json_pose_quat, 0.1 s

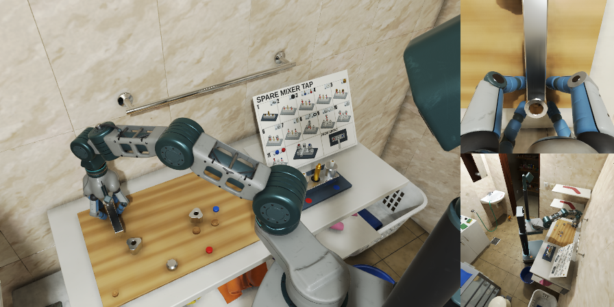R 720 -1 35, 0 0 -100, 98 20 0, 48, tips 0 -34 158, 33 0 158, 0 34 157, -33 0 158. Base. Camera 55 463 916, 34 -66 -67, -88 -47 2
{"arm": {"position": [0.720, -0.001, 0.035], "rotation": [0.000, -0.633, -0.774, 0.000], "gripper": 0.048, "thumb": [0.000, -0.034, 0.158], "index": [0.033, 0.000, 0.158], "middle": [0.000, 0.034, 0.157], "ring": [-0.033, 0.000, 0.158]}, "base": [0.000, 0.000, 0.000]}

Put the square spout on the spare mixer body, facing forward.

{"arm": {"gripper": 0.038, "thumb": [0.000, -0.028, 0.158], "index": [0.028, 0.000, 0.158], "middle": [0.000, 0.029, 0.157], "ring": [-0.028, 0.000, 0.157]}}
